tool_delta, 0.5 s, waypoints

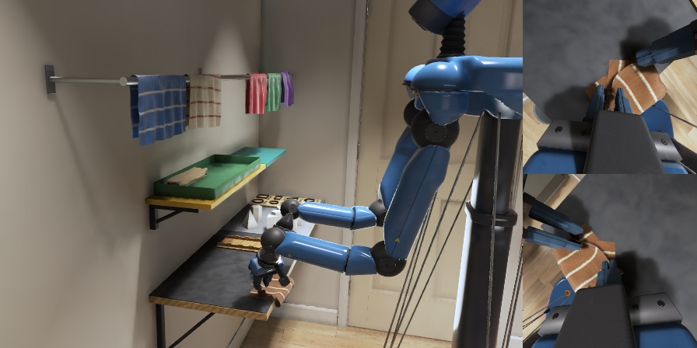R 26 664 1475, -38 85 -37, -64 5 77, 2. L 10 669 1382, -15 84 52, 91 -9 41, 23. Base. Camera 1468, 0 22 98, 100 -2 0

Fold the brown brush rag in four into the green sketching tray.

R500500500500500500498 L511496485500500500505
